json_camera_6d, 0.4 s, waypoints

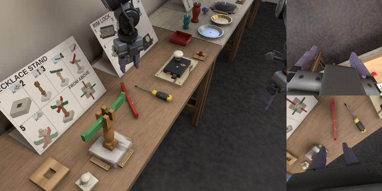R -53 -110 921, 0 71 71, 88 -33 33, 46. L 452 20 811, 0 71 70, -95 23 -23, 94. Base. Camera 1580, 0 -71 -70
{"right": {"position": [-0.053, -0.110, 0.921], "rotation": [-0.469, -0.622, 0.627, 0.883, -0.333, 0.329], "gripper": 0.046}, "left": {"position": [0.452, 0.020, 0.811], "rotation": [0.326, 0.665, -0.672, -0.945, 0.232, -0.229], "gripper": 0.094}, "base": [0.000, 0.000, 0.000]}

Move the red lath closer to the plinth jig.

{"right": {"position": [-0.050, -0.033, 1.007], "rotation": [-0.361, -0.658, 0.661, 0.933, -0.256, 0.254], "gripper": 0.046}, "left": {"position": [0.452, 0.091, 0.882], "rotation": [0.326, 0.664, -0.673, -0.945, 0.232, -0.230], "gripper": 0.094}, "base": [0.000, 0.000, 0.000]}
